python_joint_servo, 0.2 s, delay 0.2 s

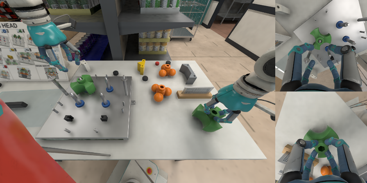R joints 51 30 -70 87 59 -80 -47, 424 -129 899, 0 0 -100, -37 93 1, 26, tips 0 -19 121, 21 0 122, 0 21 122, -22 0 122. L joints 21 96 -49 132 -106 64 0, 272 419 1015, 1 0 -100, 67 -74 1, 54, tips 0 34 123, 33 0 123, 0 -34 123, -33 0 123. Torso joints 621. Base. Head 30 50. Camera 143 39 1211, 56 32 -77, 50 -87 0
right.servo_j([0.889, 0.516, -1.225, 1.511, 1.025, -1.395, -0.818])
right.gripper.move(0.026)
right.move_thumb(0.000, -0.019, 0.121)
right.move_index(0.021, 0.000, 0.122)
right.move_middle(0.000, 0.021, 0.122)
right.move_ring(-0.022, 0.000, 0.122)
left.servo_j([0.371, 1.667, -0.863, 2.300, -1.848, 1.113, 0.007])
left.gripper.move(0.054)
left.move_thumb(0.000, 0.034, 0.123)
left.move_index(0.033, 0.000, 0.123)
left.move_middle(0.000, -0.034, 0.123)
left.move_ring(-0.033, 0.000, 0.123)
torso.move(0.621)
base.move(0.000, 0.000, 0.000)
head.move(0.525, 0.872)

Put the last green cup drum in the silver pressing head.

right.servo_j([0.898, 0.528, -1.216, 1.536, 1.035, -1.413, -0.809])
right.gripper.move(0.011)
right.move_thumb(0.000, -0.007, 0.115)
right.move_index(-0.002, 0.000, 0.109)
right.move_middle(0.000, -0.003, 0.109)
right.move_ring(0.002, 0.000, 0.109)
left.move_thumb(0.000, 0.033, 0.123)
left.move_middle(0.000, -0.033, 0.123)
head.move(0.522, 0.872)
